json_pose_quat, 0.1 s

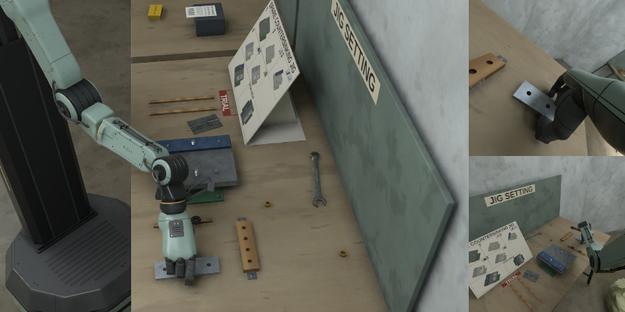R 727 -32 3, 2 -2 -100, 79 -62 3, 33, tips 21 20 133, 21 92 135, 8 53 89, -13 49 80. Base. Camera 1405 -547 1223, -50 51 -70, 71 70 0
{"arm": {"position": [0.727, -0.032, 0.003], "rotation": [0.012, 0.900, 0.436, 0.005], "gripper": 0.033, "thumb": [0.021, 0.020, 0.133], "index": [0.021, 0.092, 0.135], "middle": [0.008, 0.053, 0.089], "ring": [-0.013, 0.049, 0.080]}, "base": [0.000, 0.000, 0.000]}

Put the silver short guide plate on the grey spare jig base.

{"arm": {"position": [0.727, -0.032, -0.003], "rotation": [0.013, 0.900, 0.436, 0.006], "gripper": 0.032, "thumb": [0.022, 0.022, 0.131], "index": [0.022, 0.091, 0.132], "middle": [0.008, 0.053, 0.090], "ring": [-0.013, 0.048, 0.080]}}
